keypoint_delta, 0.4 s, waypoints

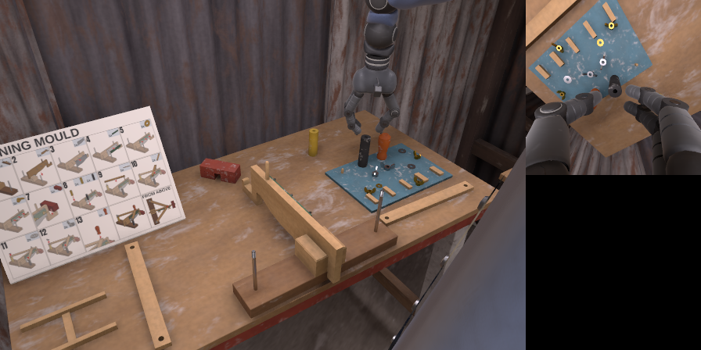R 279 630 1087, 0 100 1, -99 0 16, 38, tips 0 -31 176, 15 29 178, -15 30 178. Base. Camera 1593, -2 59 81, 100 3 0

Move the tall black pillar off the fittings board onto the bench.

R501546499494501499503501499t500500500i500500500m500500500 B500500500
